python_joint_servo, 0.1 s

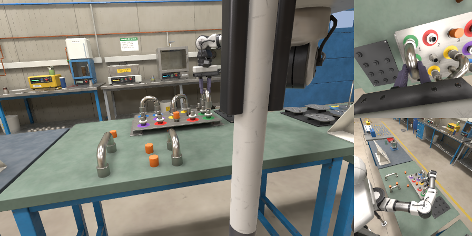R joints 47 106 -91 96 -75 87 48, 768 15 160, 1 0 -100, 0 100 0, 25. Torso joints 672. Base. Camera -150 311 313, 95 -15 -29, -17 -98 -6
arm.servo_j([0.823, 1.851, -1.593, 1.675, -1.302, 1.517, 0.842])
arm.gripper.move(0.025)
torso.move(0.672)
base.move(0.000, 0.000, 0.000)

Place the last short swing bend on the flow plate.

arm.servo_j([0.823, 1.849, -1.595, 1.680, -1.305, 1.513, 0.845])
arm.gripper.move(0.014)
